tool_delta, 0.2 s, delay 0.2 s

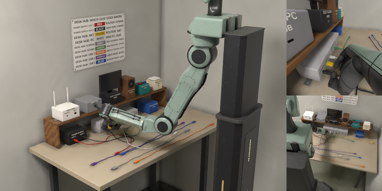R -211 936 2192, -39 83 41, 71 -1 70, 4, tips 22 40 129, 24 73 131, 8 52 89, -13 48 80. Base. Camera 1760, 0 32 95, 100 0 0

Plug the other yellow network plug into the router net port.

R500500495500500500499t500500500i500500500m500500500r500500500 B500500500
